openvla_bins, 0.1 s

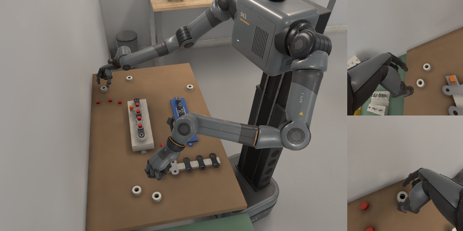R -399 -185 1599, -23 93 30, -78 -36 52, 30, tips 16 14 123, 26 79 125, 6 43 75, -13 40 66. L -51 210 1022, 1 72 69, 82 -41 41, 30, tips 17 -14 124, 26 -78 125, 6 -44 75, -13 -40 67. Base. Camera 1012, -2 -72 -69

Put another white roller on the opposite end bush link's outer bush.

128 131 132 128 128 128 81 128 128 128 128 128 128 128 128 128 128 128 128 128 128 128 128 128 128 80 128 128 128 128 128 128 128 128 128 128 128 128 128 128 128
